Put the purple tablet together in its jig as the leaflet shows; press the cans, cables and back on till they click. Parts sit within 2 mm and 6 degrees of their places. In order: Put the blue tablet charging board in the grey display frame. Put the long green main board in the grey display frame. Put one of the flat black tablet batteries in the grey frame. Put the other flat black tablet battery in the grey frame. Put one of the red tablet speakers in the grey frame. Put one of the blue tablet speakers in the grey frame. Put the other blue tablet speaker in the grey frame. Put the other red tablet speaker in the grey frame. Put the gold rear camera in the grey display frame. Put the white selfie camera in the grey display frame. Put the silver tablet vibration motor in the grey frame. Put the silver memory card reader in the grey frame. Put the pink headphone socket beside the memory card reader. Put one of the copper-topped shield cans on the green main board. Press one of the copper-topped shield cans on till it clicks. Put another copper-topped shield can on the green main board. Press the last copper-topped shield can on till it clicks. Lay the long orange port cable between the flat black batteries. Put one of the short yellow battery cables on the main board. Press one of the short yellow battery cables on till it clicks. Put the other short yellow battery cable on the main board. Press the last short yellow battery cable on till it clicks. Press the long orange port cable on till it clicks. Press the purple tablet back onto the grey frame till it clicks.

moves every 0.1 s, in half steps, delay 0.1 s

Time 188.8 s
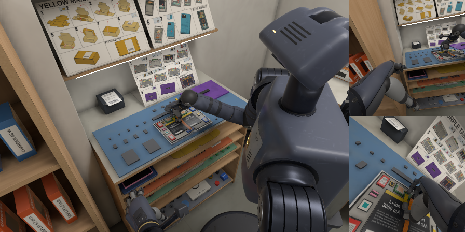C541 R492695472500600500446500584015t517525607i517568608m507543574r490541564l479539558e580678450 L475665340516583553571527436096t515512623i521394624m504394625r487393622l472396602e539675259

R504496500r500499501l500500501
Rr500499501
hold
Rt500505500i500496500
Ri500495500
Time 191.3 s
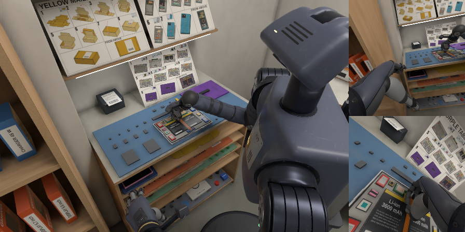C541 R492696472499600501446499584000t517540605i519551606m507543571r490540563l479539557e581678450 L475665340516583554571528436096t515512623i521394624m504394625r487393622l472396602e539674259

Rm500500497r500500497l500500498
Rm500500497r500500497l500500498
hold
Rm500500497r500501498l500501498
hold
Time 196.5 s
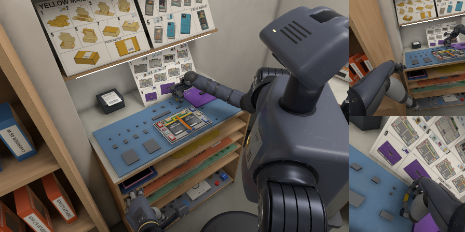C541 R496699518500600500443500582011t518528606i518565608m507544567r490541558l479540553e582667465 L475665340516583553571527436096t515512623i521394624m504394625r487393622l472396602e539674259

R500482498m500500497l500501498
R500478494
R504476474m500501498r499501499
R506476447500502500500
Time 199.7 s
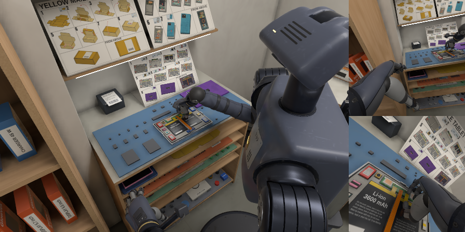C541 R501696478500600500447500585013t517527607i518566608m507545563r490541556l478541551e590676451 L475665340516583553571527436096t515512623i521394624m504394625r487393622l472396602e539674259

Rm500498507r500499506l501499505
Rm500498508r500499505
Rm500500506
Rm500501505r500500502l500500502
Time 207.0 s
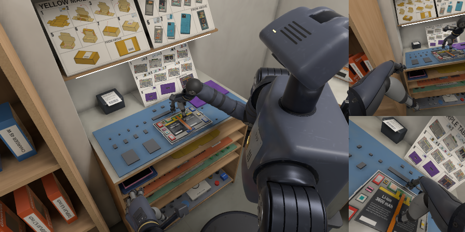C541 R497687473501599490443509582076t515502625i524593626m506594625r490540566l479539560e581676453 L475665340516583553571527436096t515512623i521394624m504394625r487393622l472396602e539674259

R500504500t500511500i500490500m500488500
Rt500506500i500490500m500490500
R500502500t500504500i500496500m500495500
R500502500t500502500i500496500m500497500
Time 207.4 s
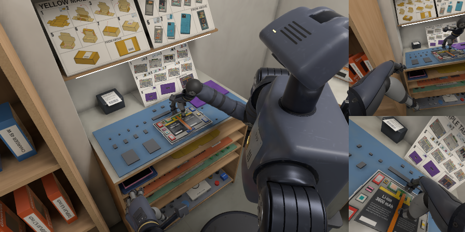C541 R497688473501599490443509582053t515513624i524583626m506580625r490540566l479539560e581676453 L475665340516583553571527436096t515512623i521394624m504394625r487393622l472396602e539674259

R500502500t500501500i500499500
R500502500t500499500
R500502500t500501500i500499500m500499500
R500502500t500506499i500497499m500497499r500500499l500500499
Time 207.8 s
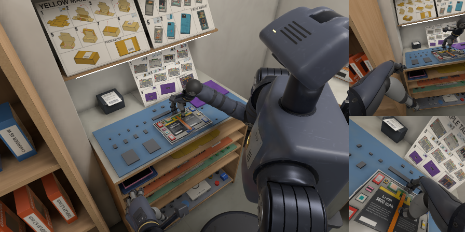C541 R497688473501599490443509582050t515514624i524581626m506579625r490540566l479539560e582676453 L475665340516583553571527436096t515512623i521394624m504394625r487393622l472396602e539674259

R498502500t500501500i500499500m500499500r499500500l501500500
R498502500i500498500m500501500r499500500
R500502502r500500501l500500501
R500502502i500499500
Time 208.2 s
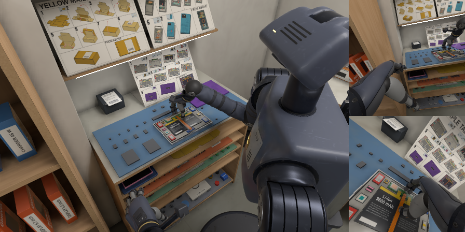C541 R497689473501599490443509582047t515516624i524579625m506577625r490540566l479539559e582676453 L475665340516583553571527436096t515512623i521394624m504394625r487393622l472396602e539674259

R500502500
R500502500
R500506500
R500508500
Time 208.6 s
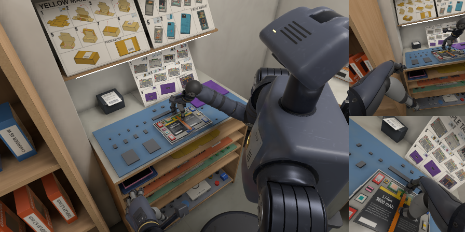C541 R497690473501599490443509582048t515515624i524578626m506578625r490540567l478539560e582676453 L475665340516583553571527436096t515512623i521394624m504394625r487393622l472396602e539674259

R500510500
R500512500
R502516498
R502522498500500500500
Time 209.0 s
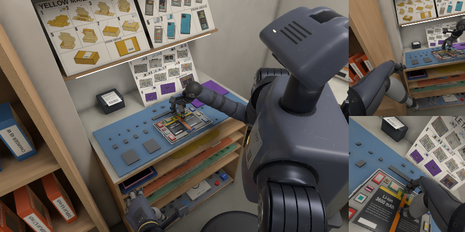C541 R497691473501600490443508582047t515515624i524578625m506578624r490540567l478539560e583677452 L475665340516583553571528436096t515512623i521394624m504394625r487393622l472396602e539674259

R502528498e512500497
R502534498m501502502
R502540498i500502500
R502544496
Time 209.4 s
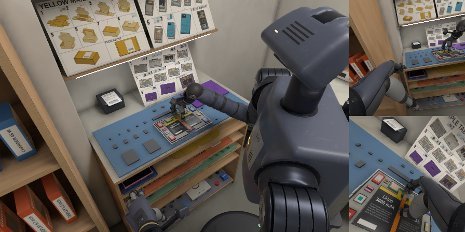C541 R496691473499600492443506582047t515515624i524577625m506577624r490540567l478539560e584676452 L476665340516583554571528436096t515512623i521394624m504394625r487393622l472396602e539674259

R502548496i500503501m501504503
R504550496t500502500
R504552496i500504501m501505503
Rm501506503
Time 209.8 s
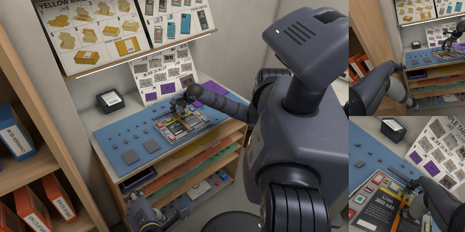C541 R496691473498600493443504582047t515514624i524576625m506576624r490540567l478539560e584676452 L476665339516583554571528436096t515512623i521394624m504394625r487393622l472396602e539674259

Ri500505501
Rm501506504
Rt501503501i500505501m501507504
hold
Ri500506501
R502554498m501508504
R502556498
R502558498i501506501
Rm502509504
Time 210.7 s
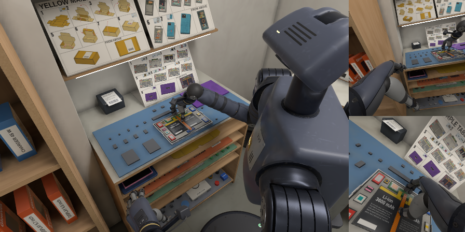C541 R497691473498600493443504582047t515515624i524577625m506577624r490540567l478539560e584676452 L476665339516583554571528436096t515512623i521394624m504394625r487393622l472396602e539674259

Ri501507501
hold
Rm501510505
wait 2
R502550498i500507500
R502540498i500507500m501511504
R500520498
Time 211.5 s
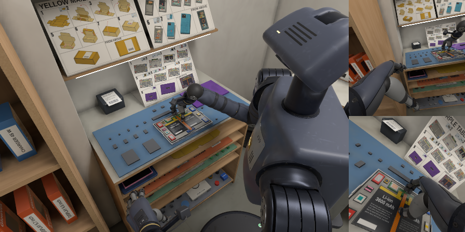C541 R497691473498600494443504582049t515515625i524582626m507577625r490540567l478539560e584676452 L476665339516583554571528436096t515512623i521394624m504394625r487393622l472396602e539674259

R504498500t500506500i500497500m500501503
R515486519t500506500i500490500m500491501
R531478546498500498500t500506500i500489500m500492499
R549476567502500500500t500505500i500488500m500490498
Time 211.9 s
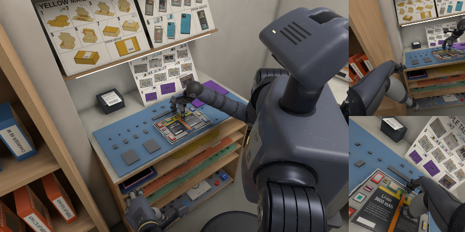C541 R498690475501600491443508582044t515520625i524580626m507577628r490540567l478539560e584676454 L475666340516583553571527436096t515512623i521394624m504394625r487393622l472396602e538675259

R558476578504500502500t500505500i500493500
R560482584t499501499i500498499m500498499
R558488586504500500500t500506499i499497499m500497499r500500499l501500499
R558494586506500500500t500501500i500498500m500499500
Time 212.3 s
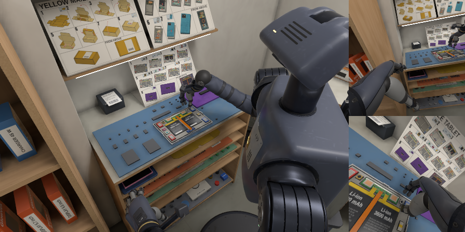C541 R510685491500600493443506582028t515525625i524569626m507568625r490540567l478539560e593671458 L475665340516583553571528436096t515512623i521394624m504394625r487393622l472396602e539674259

R560498584
R560504584504500500500m500501500
R560508586506500500500
R560514586506500500500
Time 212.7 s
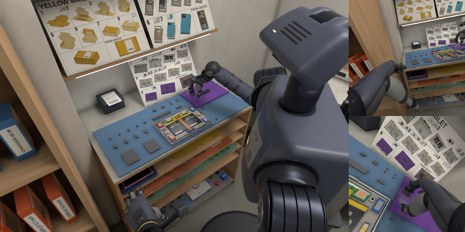C541 R524684513500600496443503582026t515527625i524568626m507567625r490540566l479539559e603666459 L475665340516583553571527436096t515512623i521394624m504394625r487393622l472396602e539674259

R558518582506500502500
R547516567
R533512548
R520508529
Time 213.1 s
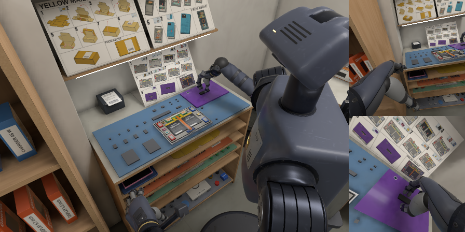C541 R534687528500600499443501582026t515526625i524568626m507567625r490540566l479539559e606665460 L475665340516583553571527436096t515512623i521394624m504394625r487393622l472396602e539674259

R511504513
R504502506
R502500502502500500500
hold
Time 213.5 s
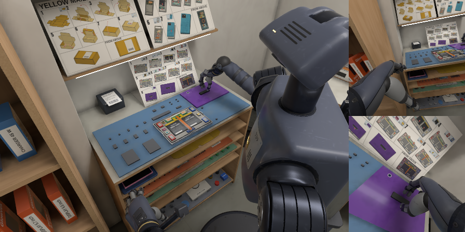C541 R537688533500600499443500582026t515526625i524568626m507567625r490540566l479539559e607664460 L475665340516583553571527436096t515512623i521394624m504394625r487393622l472396602e539674259

hold
hold
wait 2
R500496500
R500494500
